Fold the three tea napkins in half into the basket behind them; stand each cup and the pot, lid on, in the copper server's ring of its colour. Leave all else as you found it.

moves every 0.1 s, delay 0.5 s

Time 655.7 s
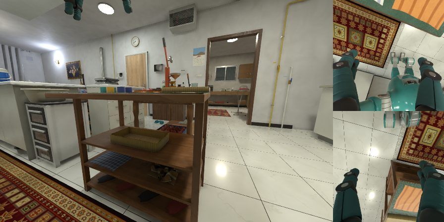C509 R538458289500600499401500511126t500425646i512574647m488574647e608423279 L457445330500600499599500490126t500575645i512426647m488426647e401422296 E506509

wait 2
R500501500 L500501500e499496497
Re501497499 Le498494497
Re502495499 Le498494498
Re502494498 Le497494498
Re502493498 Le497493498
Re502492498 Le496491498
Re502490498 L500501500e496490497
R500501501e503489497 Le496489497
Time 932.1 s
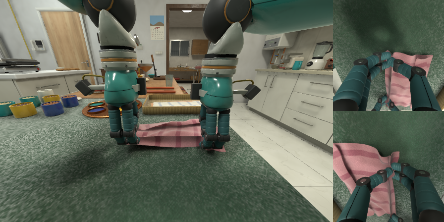C521 R522542305500600501500501400000t500501642i512513644m488512645e595471295 L478539305500600500499500600000t500505641i512497643m488498644e415441296 E500522

R500488501 L500491502
R500486502 L500489503
R500484503 L500487504
R500483505 L500484505
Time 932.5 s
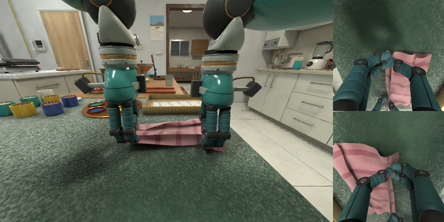C521 R522540305500600501500501400000t500501642i512513644m488511645e595470295 L478537305500600500499500600000t500505641i512497643m488498644e415440296 E500522

R500482506 L500483506
R500480507 L500482508
R501479508 L500481509
R500478510501500500500 L501479510501500500500e500489495
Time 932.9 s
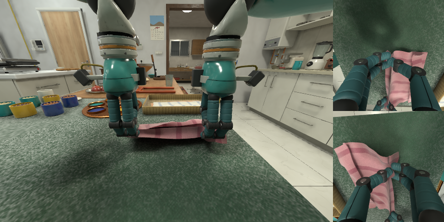C521 R522534306500600501500501400000t500501642i512513644m488511645e596467295 L478533306500600500499500600000t500505641i512497643m488498644e414437295 E500522

R500478511 L501479512e501488495
R501478512501500500500 L500479514502500500500
R501479514501500500500 L500480514
R501479515501500500500 L500480514501500501500
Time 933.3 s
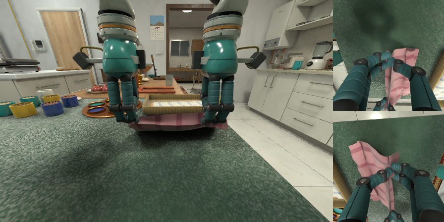C521 R522526309500600501500501400000t500501642i512513644m488511645e596462295 L478525309500600500499500600000t500505641i512497643m488498644e412434293 E500522

R500479515501500500500e497487500 L501480515501500501500
R501480514501500500500 L501480515501500500500
R501480515 L500481515501500500500
R500480516501500500500 L500481516501500500500
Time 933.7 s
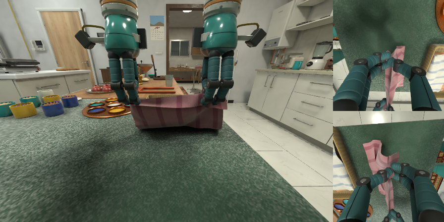C521 R522516314500600502500502400000t500501642i512513644m488511645e595458295 L478516315501600502499498600000t500505641i512497643m488498644e412430291 E500522

R501481516 L501481516501500500500
R501481516501500500500 L501480517
R501481516 L500481517501500500500
R501482517501500500500 L500482517
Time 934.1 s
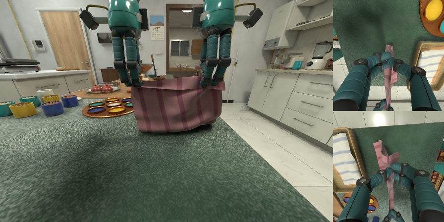C521 R523507321500600504500504400000t500501642i512513644m488511645e593452295 L478507321500600503499497600000t500505641i512497643m488498644e413428290 E500522

R501484517 L501484517501500501500
R501486517 L501487517
R500489516 L500489516
R500492515 L500491514
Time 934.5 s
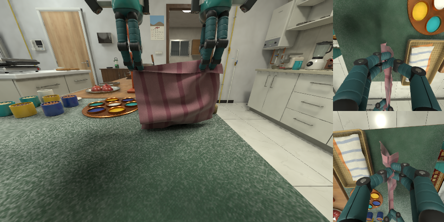C521 R523498328500600505500505400000t500501642i512513644m488511645e590449296 L479498328500600504499496600000t500505641i512497643m488498644e415426290 E500522

R500493514 L500493514
R501494513 L500495513
R501495511 L501496511
R501496510e494494501 L501496510
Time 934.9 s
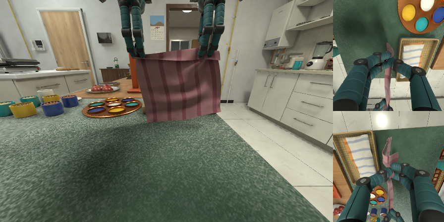C521 R523491335500600505500505400000t500501642i512513644m488511645e587447297 L479491336500600505500495600000t500505641i512497643m488498644e418426291 E500522

R501497509 L500497509e505498500
R500498507 L500498507
R500499506 L500498505
R500500504 L499500503
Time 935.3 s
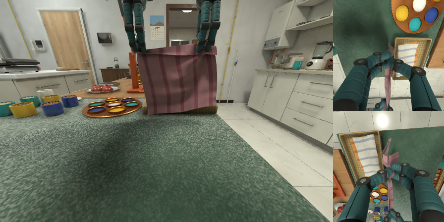C521 R523488341500600505500505400000t500501642i512513644m488511645e584446298 L479489341500600505500495600000t500505641i512497643m488498644e421427292 E500522

R500499502 L500499503
hold
L500500500
hold
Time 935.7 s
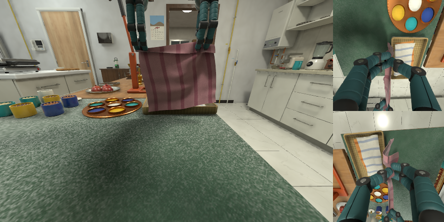C521 R523487345500600506500506400000t500501642i512513644m488511645e582445298 L479487345500600505500495600000t500505641i512497643m488498644e423427293 E500522

hold
hold
hold
hold
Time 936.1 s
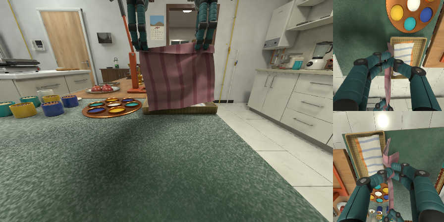C521 R523487346500600506500506400000t500501642i512513644m488511645e581445298 L479487346500600505500495600000t500505641i512497643m488498644e424427293 E500522

hold
hold
hold
R500501500
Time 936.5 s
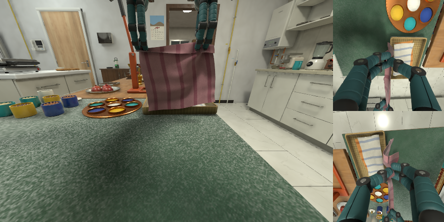C521 R523487346500600506500506400000t500501642i512513644m488511645e581445298 L479487346500600505500495600000t500505641i512497643m488498644e424427293 E500522

R500503500 L500501500
R500506500 L500502500
R500509500 L500503500
R500512500 L500504499
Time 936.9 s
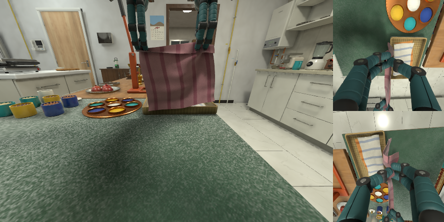C521 R523487346500600506500506400000t500501642i512513644m488511645e581445298 L479487346500600505500495600000t500505641i512497643m488498644e424427293 E500522

R500515500 L500506499
R500517499 L500508499
R499519498 L501510498
R499520496 L500512495
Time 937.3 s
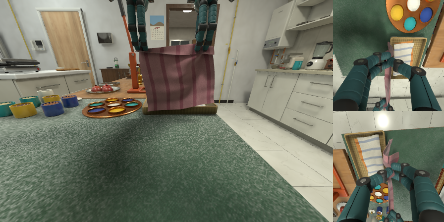C521 R523489346500600506500506400000t500501642i512513644m488511645e582446299 L479488346500600505500495600000t500505641i512497643m488498644e424427293 E500522

R500519493 L500515492
R500518490 L500517489
R500518487 L500518485
R500517484 L500519482500500499500
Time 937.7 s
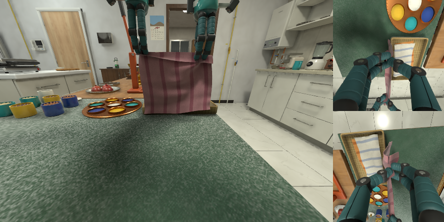C521 R523496346500600506500506400000t500501642i512513644m488511645e583450299 L479491345500600505500495600000t500505641i512497643m488498644e423428293 E500522

R500516484 L500519481
R500516484 L500518482
R500516485500500500500 L500518483
R500516485e508504497 L500517483
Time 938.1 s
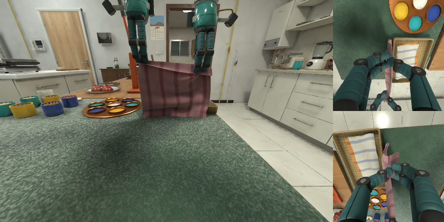C521 R523504342500600506500506400000t500501642i512513644m488511645e586454299 L479498341500600505499495600000t500505641i512497643m488498644e420430293 E500522

R500516484501500500500e508504497 L500516483500500500500
R500514484e507504497 L500516483501500500500e497498498
R500514484501500500500 L499516482501500500500
R499514484501500500500 L499515482501500500500
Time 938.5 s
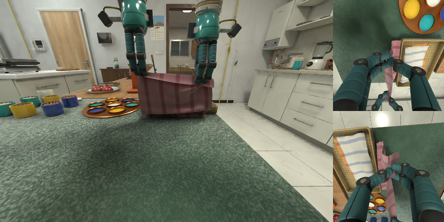C521 R523512335500600506500506400000t500501642i512513644m488511645e590458298 L479506334500600506499494600000t500505641i512497643m488498644e417431293 E500522

R499515484501500500500 L499517482501500500500
R500514484502500500500 L500516482
R500514484502500500500 L500515482501500500500
R500513484502500500500 L500515482502500500500
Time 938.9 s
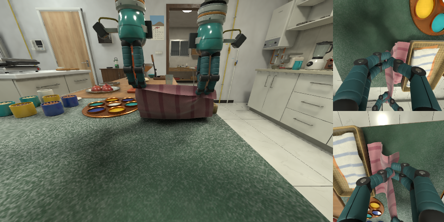C521 R523518328500600507500507400000t500501642i512513644m488511645e593459296 L479513326500600507499493600000t500505641i512497643m488498644e415430292 E500522

R500512484502500500500 L499516481502500499500
R499513484502500500500 L499516481502500500500
R499512484502500500500 L500515481502500500500
R500512483502500500500 L500515481502500500500e505500502
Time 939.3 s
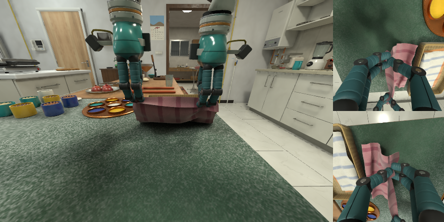C521 R523525320500600510500510400000t500501642i512513644m488511645e595462295 L479520318500600509499491600000t500505641i512497643m488498644e414432293 E500522

R500511483502500500500 L499514481502500500500
R500510483502500500500 L500513480502501500500
R500509483503500500500e500502500 L500512480502500500500
R500509483 L500512480502500500500
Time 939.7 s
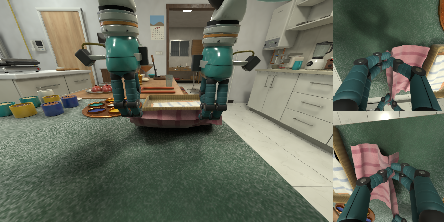C521 R523530314500599513500513401000t500501642i512513644m488511645e596465295 L479527310500599513499487599000t500505641i512497643m488498644e415433293 E500522

R499507484502500500500 L500510481502500500500
R500506486502500500500 L499508483502500500500
R500505488502500500500 L499507485
R500504490 L500506488501500500500e507502503
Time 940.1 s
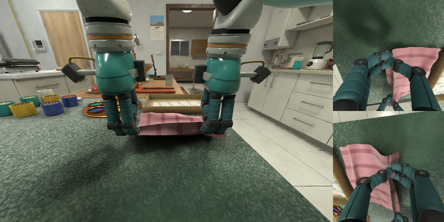C521 R523535306500599516500516401000t500501642i512513644m488511645e597467295 L479533302500599516500484599000t500505641i512497643m488498644e418434295 E500522

R500503493501500500500t500525482 L500504491
R500502495 L500502494
R500501497 L500501497
L499501499
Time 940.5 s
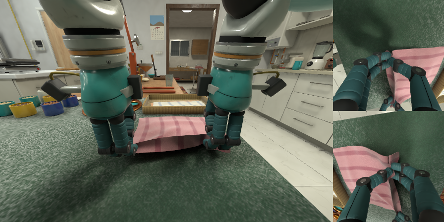C521 R523538300500598520500520402000t500501642i512513644m488511645e596469295 L479537294500598520499480598000t500505641i512497643m488498644e420437297 E500522

hold
R500500500 L500500500
hold
Ri500484493m500476489 Lt500479487m500520488
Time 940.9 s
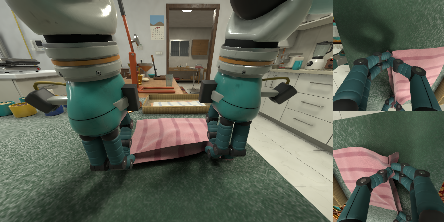C521 R523539297500598521500521402000t500501642i512513644m488511645e596470295 L479539291500598521499479598000t500505641i512497643m488498644e422437297 E500522

R500500499t500512491i500491497m500486494 L500500499t500489494i500507496m500509494
R500500498499500500500t500487500i500506501m500505499 Lt500510502i500487502m500488501
R500501496498500500500t500471503i500516503m500518501 L500500497498500500500t500525504i500474503m500473502
R500501494497500500500t500466503i500519503m500522502 L500500496497500500500t500529505i500472503m500471502
R500500493497500500500t500476503i500514502m500517502 L500500496497500500500t500521503i500481502
R500500494497500500500t500490501m500508501 L500500496497500500500t500508501m500491500
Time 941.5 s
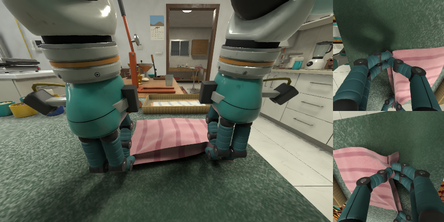C521 R523539296500598521500521402000t500501642i512513644m488511645e596470295 L479539291500598521499479598000t500505641i512497643m488498644e422437297 E500522

R500500494497500500500i500502500m500502500 L500500496497500500500i500498500m500498500
R500500494497500500500 L500500496497500500500
R500500494496500500500 L500500496497500500500
R500500494496500500500 L500500496496500500500
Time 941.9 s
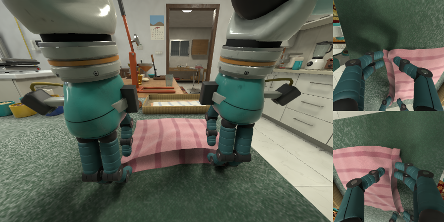C521 R523539294500598518500518402037t500473645i512528646m488527646e596470295 L479539289500598518499482598038t500528645i512473646m488474646e422437297 E500522

R500500494497500500500 L500500496496500500500
R500501494497499500500 L500501496497500500500
R500501495 L500501497498500500500
R500500497499500500500 L500500498
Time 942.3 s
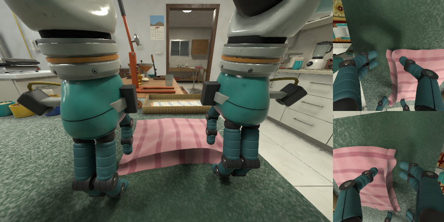C521 R523539291500599513500513401046t500468646i512531647m488531647e596470295 L479539287500599513499487599047t500533646i512469646m488469646e421438297 E500522

R500499498 L500498499499500500500
R500497499499500500500 L500497499
R500494500498500500500 L500494500499500500500
R500492500 L500491500
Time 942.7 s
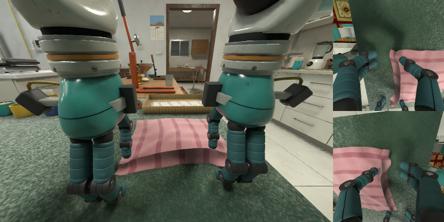C521 R523539289500600509501509400046t500468646i512531647m488531647e596471295 L479539285500600508499492600046t500533646i512469646m488469646e420438297 E500522

R500491499499500500500 L500489501498500500500e498490495
R500489500498500500500 L500489501
R501489502497500500500 L500490504498500500500
R501490505 L500491508498500500500
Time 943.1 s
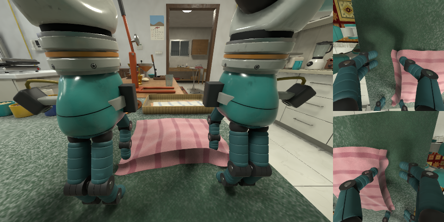C521 R523538288500600507501507400046t500468646i512531647m488531647e596470295 L479538285500600507499493600046t500533646i512469646m488469646e420437297 E500522

R503491510498500500500 L501491514498500500500
R504492514498500500500 L502493518498500500500
R505493517 L503495521
R505495518499500500500 L502496522499500500500
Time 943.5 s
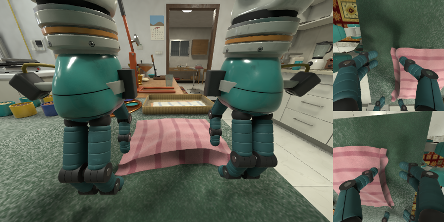C521 R523534288500600504500504400046t500468646i512531647m488531647e597467295 L479534285500600504499496600046t500533646i512469646m488469646e418434295 E500522

R504498518 L502498521
R504500517 L502500519
R504502516 L502502518e504502502
R504503515 L502504518
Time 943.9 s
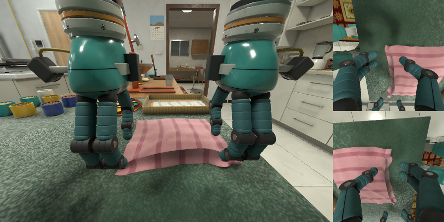C521 R524530293500600502500502400046t500468646i512531647m488531647e599465294 L480530292500600501499499600046t500533646i512469646m488469646e416433294 E500522

R503504513 L502505516
R502505512 L501505514
R502505510 L501504512
R502504508 L501504509
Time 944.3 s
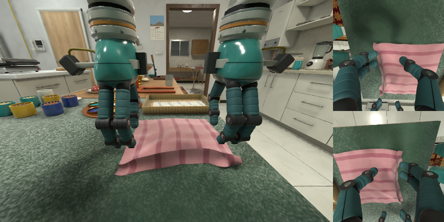C521 R526530300500600501500501400046t500468646i512531647m488531647e600464293 L480529300500600500499500600046t500533646i512469646m488469646e416435294 E500522

R501503506 L501503505
R500502503 L500501503
R500501501 L500500502
hold
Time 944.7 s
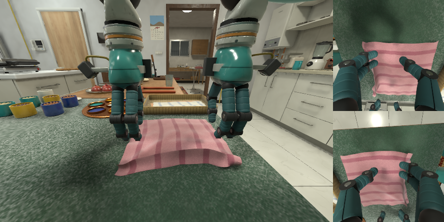C521 R527531306500600501500501400046t500468646i512531647m488531647e600466293 L481532307500600500499500600046t500533646i512469646m488469646e417437296 E500522

hold
R500501500 L500501500
R501502501 L500503501
R501504503 L500505502
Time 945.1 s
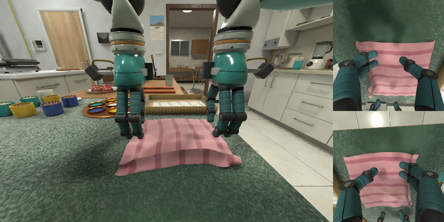C521 R527533308500600501500501400046t500468646i512531647m488531647e600466293 L481533309500600500499500600046t500533646i512469646m488469646e417438296 E500522

R502506504 L501506503
R502508504 L501507503
R501509503 L501508503
R500509502 L500509502
R500509501 L500510500
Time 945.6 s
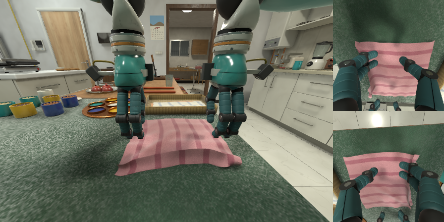C521 R528533309500600501500501400046t500468646i512531647m488531647e600467293 L481534310500600500499500600046t500533646i512469646m488469646e417439297 E500522

R500509500e498500501 L500510500
R500510500e499501501 L500509500
R500509501 L500508500
R500508500 L501507500
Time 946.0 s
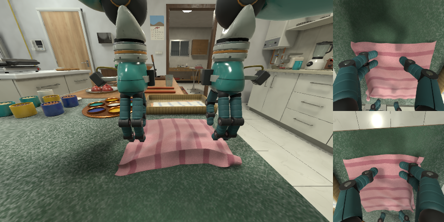C521 R528537310500600501500501400046t500468646i512531647m488531647e600469293 L482537311500600500499500600046t500533646i512469646m488469646e418441298 E500522

R500505500 L501505500e504500501
R501504500 L501505500
Lt500499500i500500501
hold
